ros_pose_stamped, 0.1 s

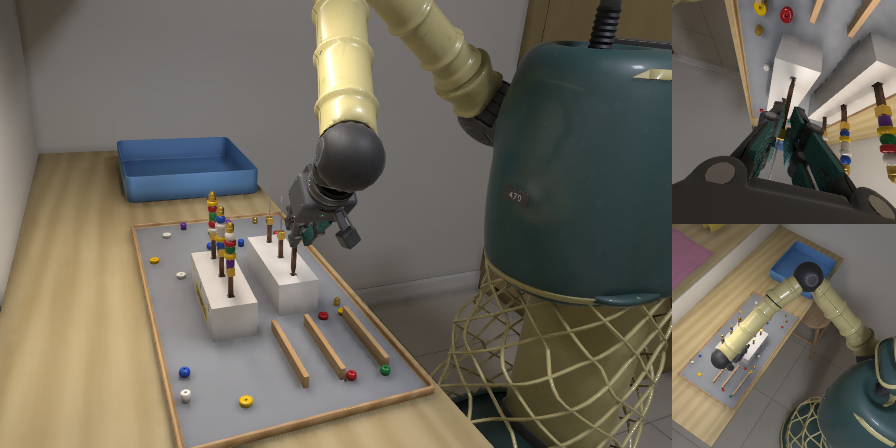R 656 -34 160, -8 -70 -71, 99 -11 0, 11. Camera 1023 678 499, -48 -79 -38, -87 50 6
pose: {position: {x: 0.6562, y: -0.0337, z: 0.1598}, orientation: {x: 0.689, y: 0.615, z: -0.285, w: 0.256}}
gripper: {position: 0.0109}

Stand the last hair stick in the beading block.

pose: {position: {x: 0.6564, y: -0.0338, z: 0.1406}, orientation: {x: 0.690, y: 0.615, z: -0.284, w: 0.256}}
gripper: {position: 0.0001}
